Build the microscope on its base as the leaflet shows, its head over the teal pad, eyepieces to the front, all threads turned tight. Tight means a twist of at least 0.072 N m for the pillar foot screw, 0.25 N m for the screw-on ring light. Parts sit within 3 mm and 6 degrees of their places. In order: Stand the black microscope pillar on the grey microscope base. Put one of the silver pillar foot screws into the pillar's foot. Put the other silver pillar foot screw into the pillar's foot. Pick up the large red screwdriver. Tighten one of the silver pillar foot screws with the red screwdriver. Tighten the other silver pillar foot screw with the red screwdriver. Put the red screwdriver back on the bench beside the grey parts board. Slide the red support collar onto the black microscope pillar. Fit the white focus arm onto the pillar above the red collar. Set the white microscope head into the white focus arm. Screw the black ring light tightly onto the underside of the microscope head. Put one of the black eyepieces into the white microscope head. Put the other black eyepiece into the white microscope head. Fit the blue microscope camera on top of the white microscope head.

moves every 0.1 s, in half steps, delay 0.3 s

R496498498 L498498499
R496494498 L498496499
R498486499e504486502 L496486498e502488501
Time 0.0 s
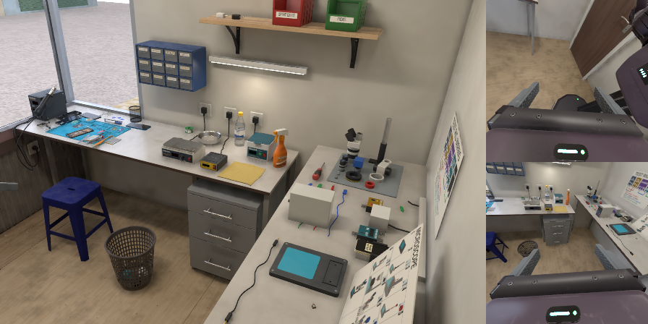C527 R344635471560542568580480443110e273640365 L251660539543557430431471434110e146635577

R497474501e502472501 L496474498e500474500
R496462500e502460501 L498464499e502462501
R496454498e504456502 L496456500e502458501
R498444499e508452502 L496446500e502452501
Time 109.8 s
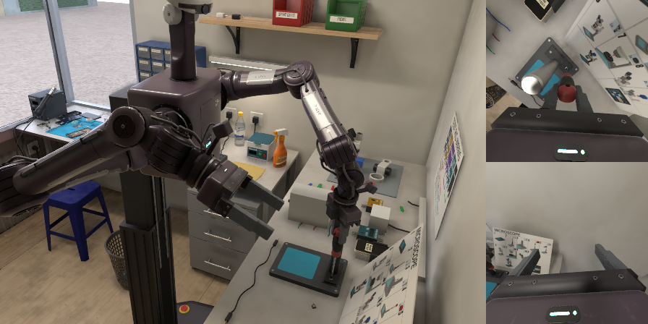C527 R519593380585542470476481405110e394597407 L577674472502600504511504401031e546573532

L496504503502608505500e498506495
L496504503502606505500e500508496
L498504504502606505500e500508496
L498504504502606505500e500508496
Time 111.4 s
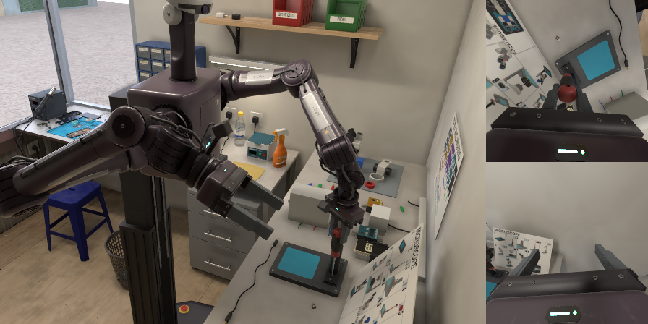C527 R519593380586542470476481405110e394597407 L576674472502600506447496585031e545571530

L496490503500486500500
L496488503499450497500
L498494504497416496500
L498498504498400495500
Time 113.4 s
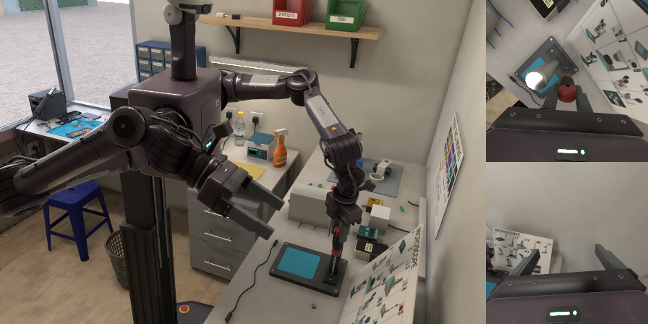C527 R519593380585542470476481405110e394597407 L576673472503600505546503411031e549579535

L498498504496396494500e498502495
L498498504496396494500e498502495
L496498503497396496500e496504489
L496498503497396496500e496504489
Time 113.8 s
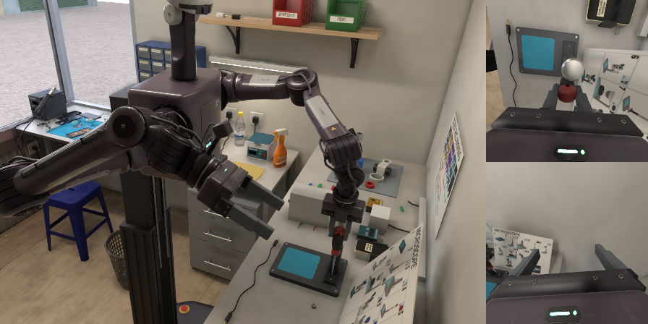C527 R519593380585542470476481405110e394598407 L577673472503600505596498472031e549579534

L496500503498404495500e496498491
L498506504499442497500
L498510504498488499500
L498508504499542502500e496494491
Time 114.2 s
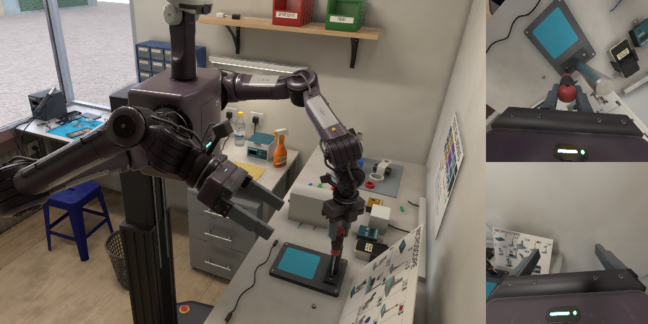C527 R519593380585542470476481405110e394597407 L576673472503600506587495548031e548579534

L498504504503584504500e492486489
L496504503503602504500
L498504504502606505500
L499504502502606505500
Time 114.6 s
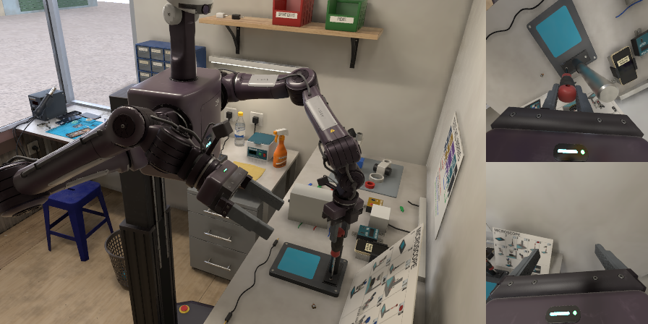C527 R519593381586542470476481405110e394597407 L577674472503600505590495543031e548578533

L498504504502608505500
L496504503502608505500e498500495
L496504503503600504500
L498504504501562503500e500504496
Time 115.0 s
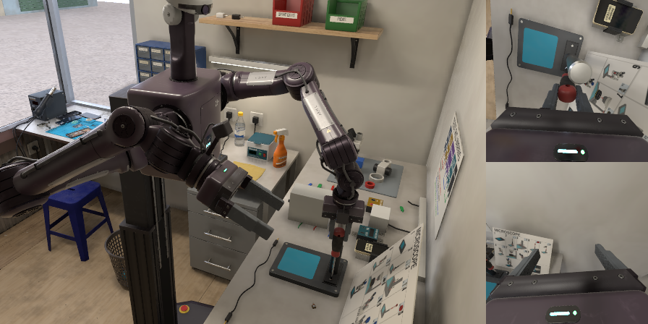C527 R519593380585542470476481405110e394598407 L577674472503600505590499456031e546572532

L498504504499524502500
hold
hold
L497498501500492500500
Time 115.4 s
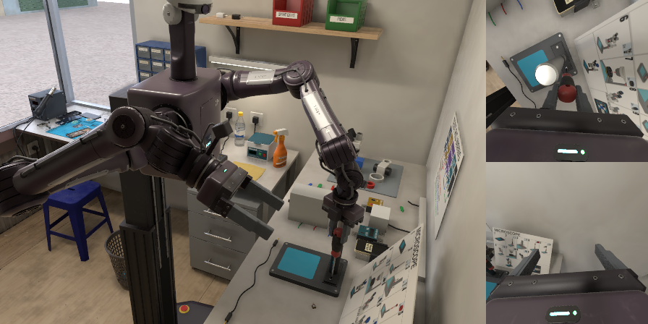C527 R519593380586542470476481405110e394597407 L576674472503600504561502421031e546572532

L497488501500482500500
L495468502500482500500
L490454506498484499500
L470458516497470501500
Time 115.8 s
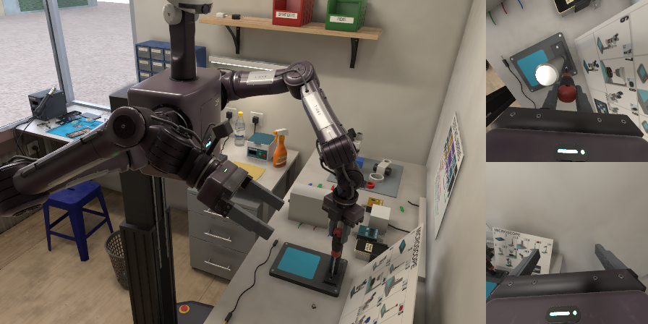C527 R519593380585542470476481405110e394597407 L576674472503600505564502423031e546573532

L452470530498452504500
L449480548498438504500
L458486562496428504500
L479492565496426504500e517506578
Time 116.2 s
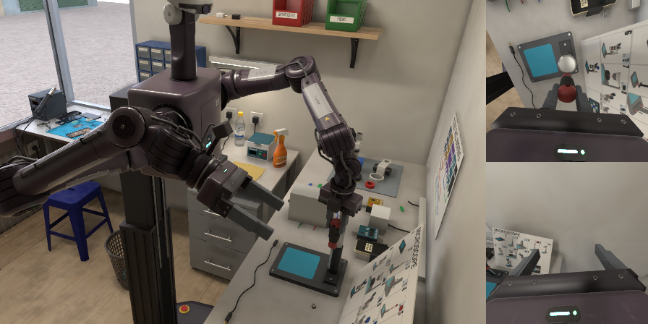C527 R519593380586542470476481405110e394597407 L572666474502600504579501438031e547569537

L499498564498426504500e508498564
L516502557498424504500e505498554
L527504549497424501500e505508545
L536504540500426500500e505516536
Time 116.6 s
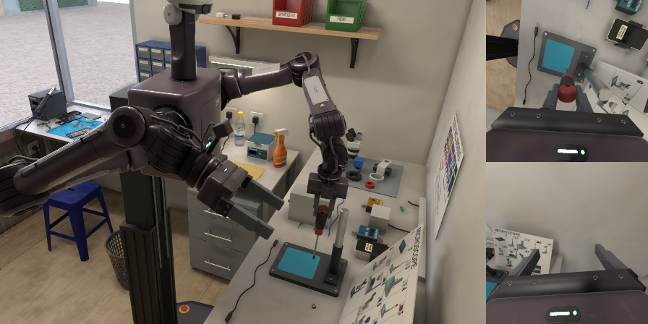C527 R519593381586542470477480405110e394597407 L566663487498600501599502487031e552570553

L542504532499426502500e505522521
L547504521499426502500e505522512
L549504513500426500500e503510495
L546502503500428500500e501502480
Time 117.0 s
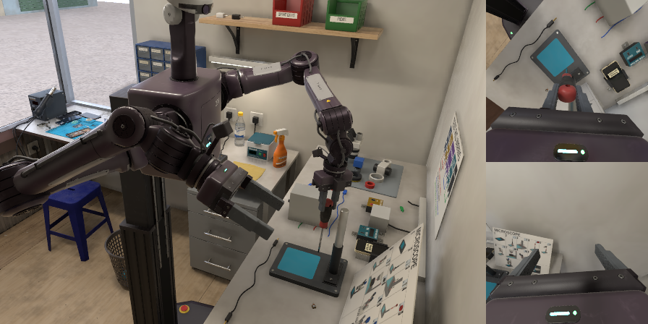C527 R519593380586542470476481405110e394598407 L572664496497600498590503544031e553571564

L539500493500430500500e503510477
L528500494500444500500e504514479
L515500496499464502500e503510486
L505498498499480502500
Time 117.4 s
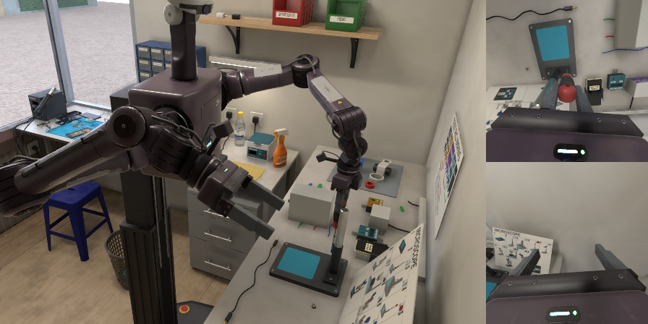C527 R519593381585542470476481405110e394598407 L583665498498600497552504585031e554573565

L502498501498492499500
hold
L496498503500500500500
hold
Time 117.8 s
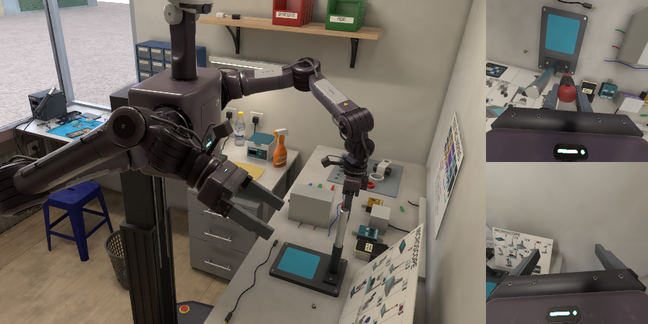C527 R519593380585542470476481405110e394597407 L587666496498600496529505596031e554576562

hold
hold
hold
hold
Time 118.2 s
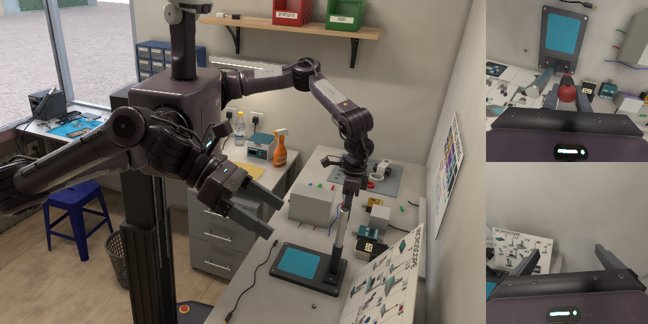C527 R519593380585542470476481405110e394597407 L587666496498600496529504596031e554576562

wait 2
L499512502499542497500
L498524499498586495500
L498524499496600494500e496488489
L497516501496600494500e495480488
L496510503498602495500e496484487
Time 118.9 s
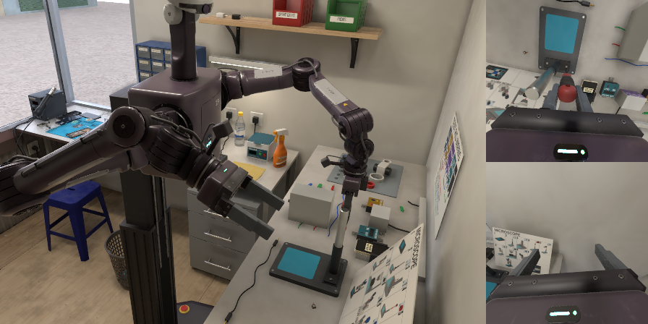C527 R519593381585542470476481405110e394597407 L587668496498600496549504587031e554576561

L498506504498594495500e496484487
L499506502497558496500
L499506502
L496508503
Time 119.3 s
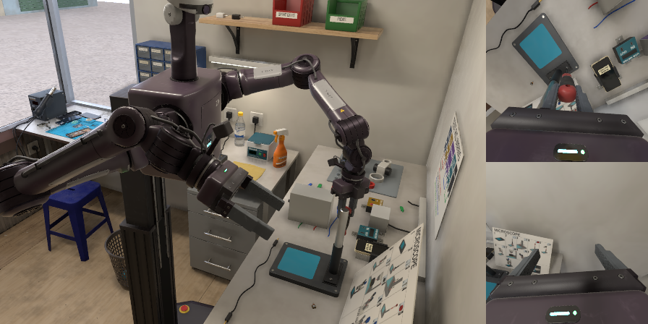C527 R519593380585542470476481405110e394598407 L587671496499600495593503536031e553572560

L497506501
L497504501
hold
hold
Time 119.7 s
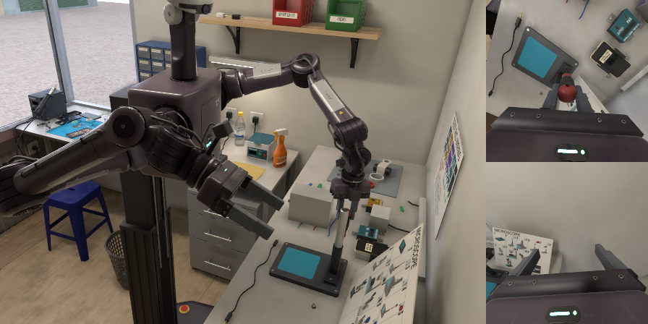C527 R519593380585542470476481405110e394597407 L587673496499600495599502511031e553572559

hold
L499504502499548497500
L499504502498594495500e498496495
L498504504496608494500e500502500
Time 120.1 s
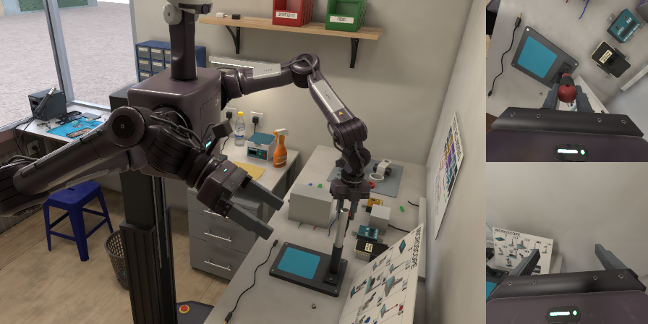C527 R519593381586542470476481405110e394597407 L587673496499600495599502511031e553572559

L498504504496610494500e502506501
L496504503496610494500
L496504503496610494500e500500496
L497504501496612494500e503510499
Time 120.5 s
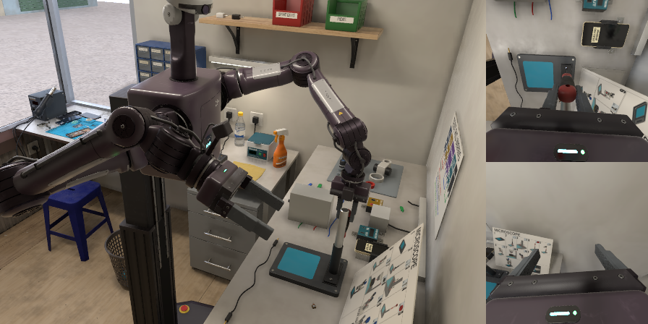C527 R519593380585542470476481405110e394598407 L587673496498600495585499447031e553571558

L499504502496612494500e503510499
L498504504496610494500e502506496
L496504503496610494500e501504498
L496504503496610494500e502508496
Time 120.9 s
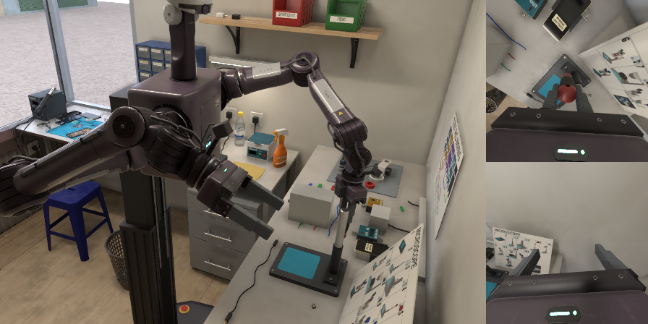C527 R519593381585542470476481405110e394597407 L587673496498600494517495402031e552570558

L498504504496612494500e502508496
L498504504496612494500e501502494
L498504504498610495500e500502491
L498504504498610495500e501506494
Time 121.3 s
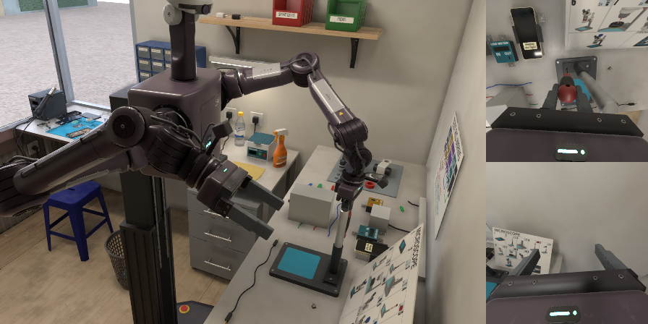C527 R519593380585542470476481405110e394598407 L587673496497600495437494422031e553571558

L498504504496610494500e502506496
L498504504496610494500e501502494
L498504504496610494500e500502491
L498504504498612495500
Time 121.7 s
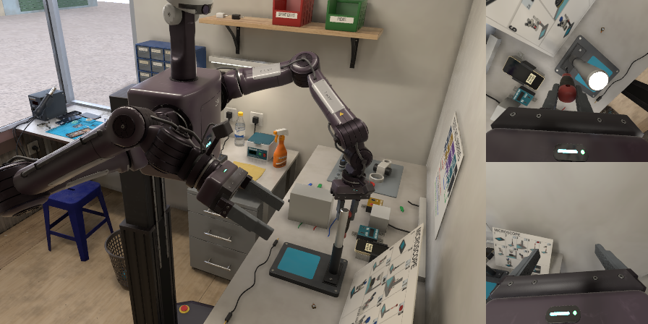C527 R519593380585542470476481405110e394598407 L587673496497600495400497496031e552570557

L499504502498604495500
L498504504498564495500
L496504503499522497500
hold
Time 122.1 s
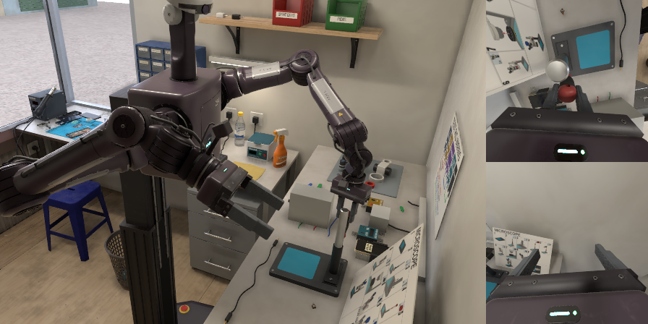C527 R519593381586542470476481405110e394598407 L587673496497600496430501572031e552569556

hold
L498496504500496500500
L498488504500484500500
L500488504501450503500
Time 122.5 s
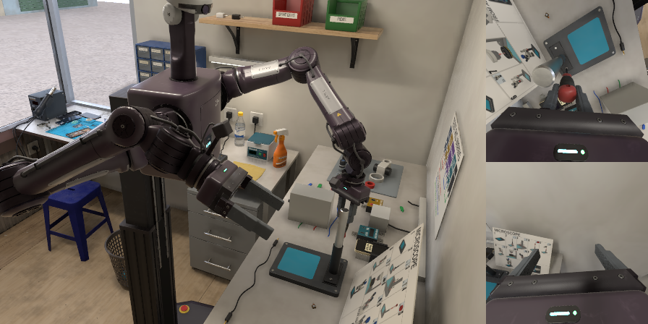C527 R519593381585542470476481405110e394597407 L587673496497600496445502583031e551566554

L498494504500414504500
L496498503502398505500
L498500504502398505500
L499500502502398505500
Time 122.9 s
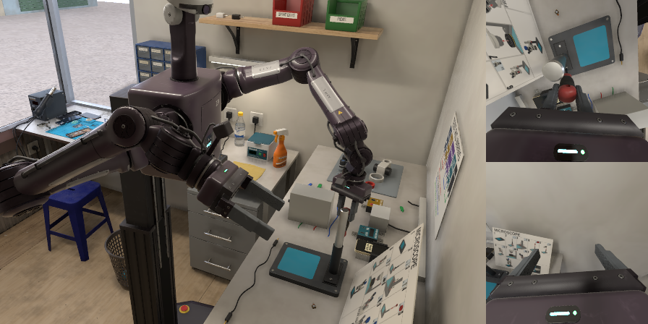C527 R519593380585542470476481405110e394598407 L587672496497600496424501565031e551567556

L499498502502396505500
L496498503502396505500
L498498504502396505500
L498498504502398505500
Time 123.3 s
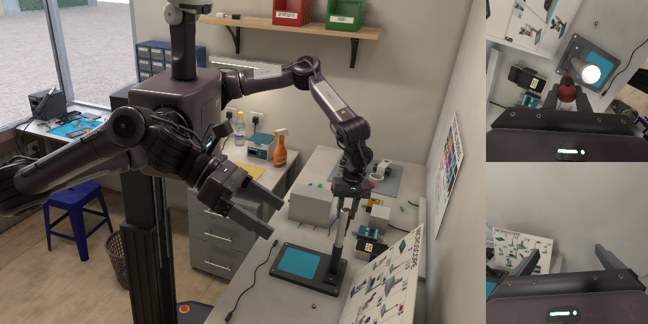C527 R519593381585542470476481405110e394598407 L587672496497600495400496492031e553574559

L499498502502398505500
L499500502502396505500e502512496
L496500503502396505500e501506494
L497496501502396505500e500500496
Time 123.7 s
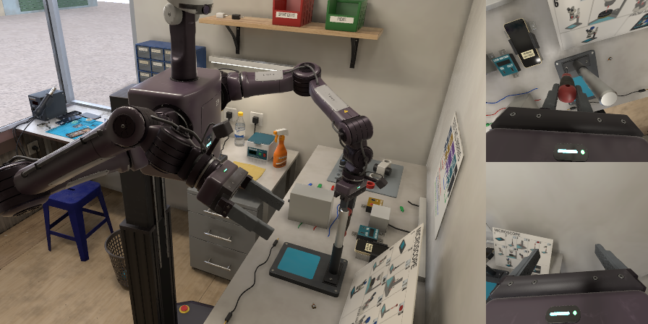C527 R519593381585542470476481405110e394598407 L587672496497600494437494423031e555580562

L496498503502396505500e500500496
L498498504502398505500e500500496
L498498504502398505500e500500496
L499498502502396505500e500500496
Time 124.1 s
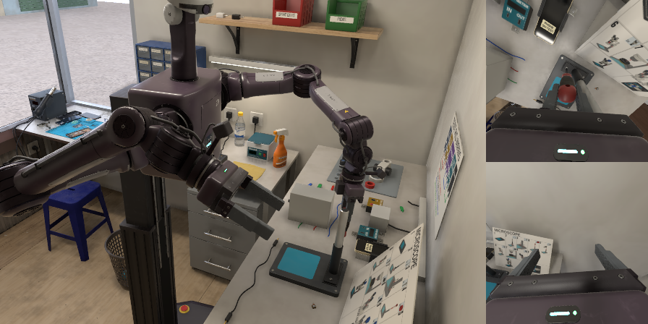C527 R519593380585542470476481405110e394598407 L587672496498600494512494401031e555581563

L499498502502396505500e501506494
L496498503502396505500e500500496
L498498504502396505500e499494493
L499498502502396505500e500500491
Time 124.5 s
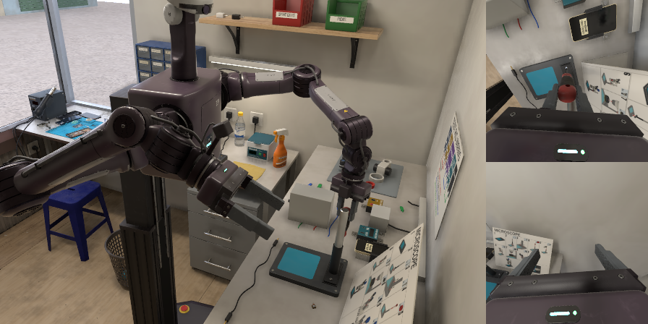C527 R519593381585542470476481405110e394598407 L587672496498600494579498439031e555581563

L499498502502396505500e500500491
L498498504502396505500e500500491
L498500504502404505500e499496493
L496506503500440504500
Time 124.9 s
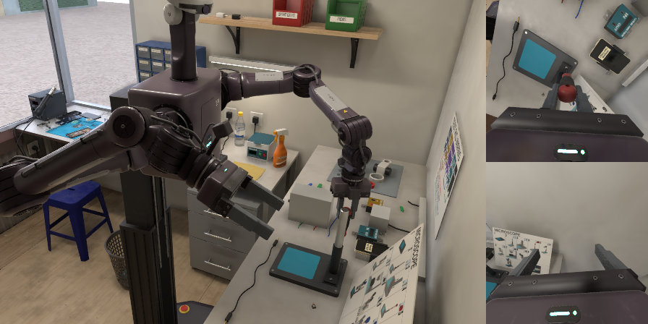C527 R519593380585542470476481405110e394598407 L587672496499600495599502515031e555581563

L497512501499488502500
L498510504499542497500
L496504503498584495500
L498504504498602495500
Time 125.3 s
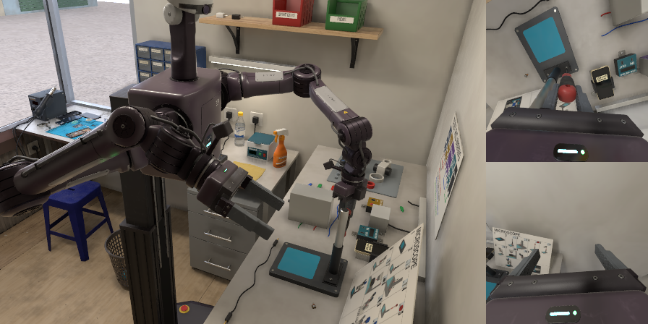C527 R519593380585542470476481405110e394598407 L587673496499600495576504565031e555581562

L499504502498606495500
L499504502498606495500
L496504503496608494500e495474488
L496504503496608494500
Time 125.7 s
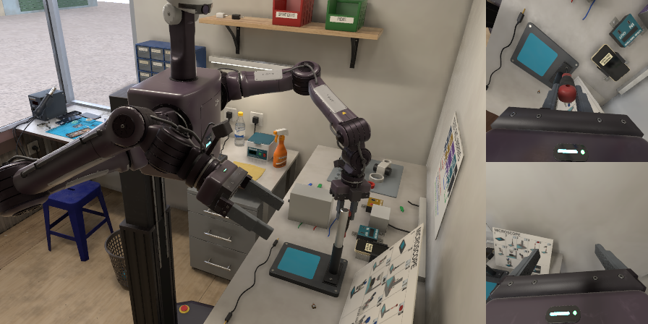C527 R519593381586542470476481405110e394597407 L587673496498600495600502499031e554578561

L496504503497606492500
L496504503497606492500
L499504502498608495500e496492489
L499504502498606495500e500504496
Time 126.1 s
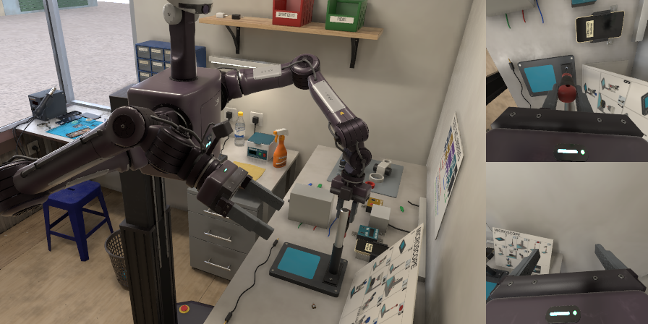C527 R519593381586542470476481405110e394597407 L587673496498600494568497427031e553572559

L498504504496606494500e503508499
L498504504496606494500e502508501
L498504504496606494500e502506496
L498504504496608494500e500502496
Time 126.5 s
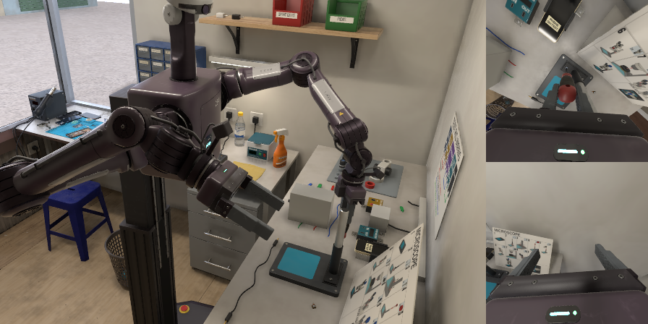C527 R519593380585542470476481405110e394597407 L587673496497600494504495400031e552570558

L499504502496608494500e500502496
L497504501496606494500e499500493
L497504501496606494500e500502496
L497504501496606494500e502506496
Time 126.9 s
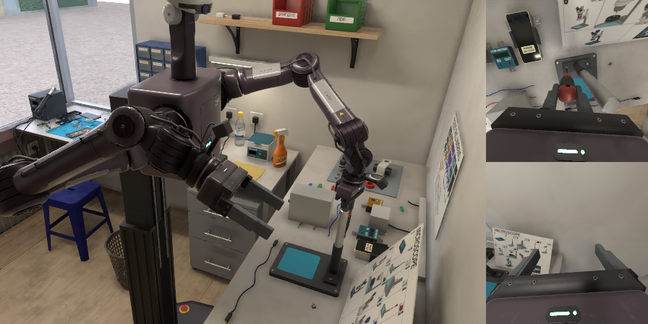C527 R519593381586542470476481405110e394597407 L587673496496600495430494428031e553571558

L498504504496606494500e502506496
L498504504496608496500e501504498
L498504504496608496500e503510499
L497504501496606494500
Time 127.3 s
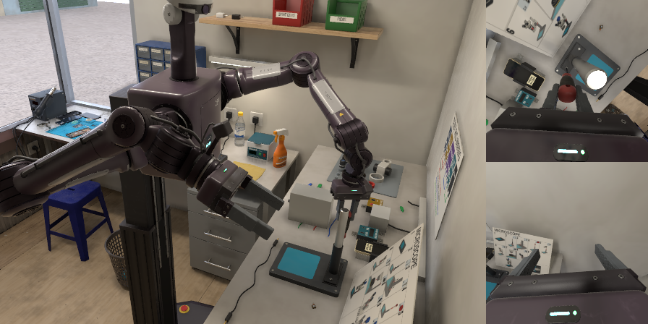C527 R519593380586542470476481405110e394597407 L587673496497600496401497510031e552570556

L497504501496600494500
L497504501497562496500
L497504501498522499500
hold
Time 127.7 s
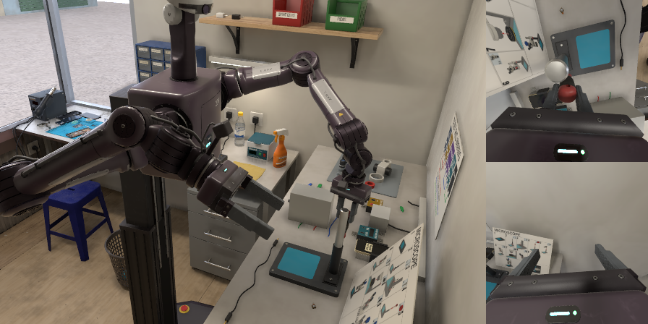C527 R519593381585542470476481405110e394597407 L587673496497600496430501572031e552570556

hold
L498496504500498500500
L498488504499486502500
L498488504501450503500
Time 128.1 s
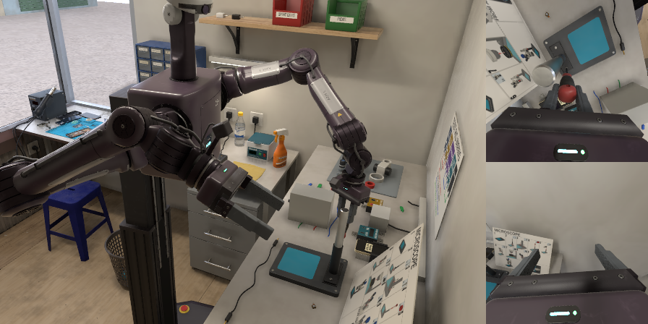C527 R519593380586542470476481405110e394597407 L587673496498600496444502583031e551568555

L496494503501416503500
L496498503502400505500
L498498504502396505500
L499500502502396505500
